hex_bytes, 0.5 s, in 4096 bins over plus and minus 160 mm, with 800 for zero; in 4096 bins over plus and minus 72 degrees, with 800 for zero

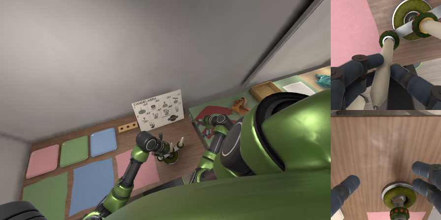R 264 841 347, -19 98 -8, 42 0 -91, 63, tips 0 -41 145, 12 39 147, -12 40 147. L -30 751 163, -8 100 1, 100 8 -4, 6, tips 0 12 144, 12 -11 146, -12 -12 146. Base. Head -20 58. Camera 1039, 0 85 53, 100 0 0

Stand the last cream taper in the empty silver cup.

8008008008008008007EE800800800800800800800800800803808834800800800FFF800800800800800800800800800800800800800800
